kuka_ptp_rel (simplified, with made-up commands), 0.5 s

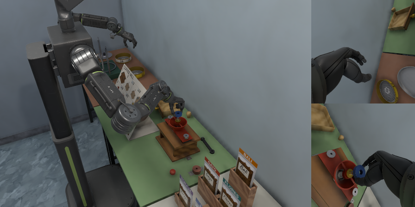R joints 18 63 -41 120 26 -62 33, 467 -292 226, 6 -24 -97, 96 27 0, 22, tips 12 15 105, 12 62 105, 5 38 52, -8 35 47, -18 35 43. L joints 54 91 -67 113 73 -38 -9, 472 419 332, 16 25 -95, -84 54 0, 35, tips 13 -15 104, 20 -63 105, 6 -63 105, -8 -34 56, -18 -33 50. Torso joints 865. Base. Camera -57 -1264 1058, 31 76 -57, 91 -41 -5

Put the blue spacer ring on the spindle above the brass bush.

R: PTP_REL {A1 0.16, A2 -0.03, A3 -0.11, A4 0.18, A5 -0.20, A6 -0.60, A7 -0.15}
R: GRIP(7.1)
L: PTP_REL {A1 -0.01, A2 0.06, A3 -0.01, A4 0.06, A5 -0.01, A6 0.03, A7 0.02}
